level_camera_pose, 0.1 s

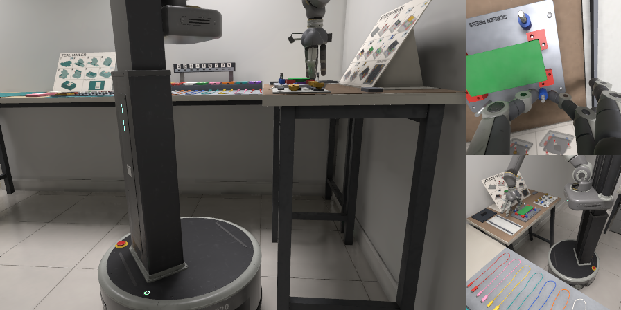R 322 15 1289, 2 100 5, 35 -5 93, 17, tips 0 -22 175, 30 95 177, 0 18 178, -30 108 170. Base. Camera 909, -1 26 97, 100 2 0
R581504572502600505535495593017t500500500i500500500m500500500r500500500 B500500500

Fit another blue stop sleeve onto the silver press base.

R581500572501600505535495593027t500494500i500515492m500506500r500508494
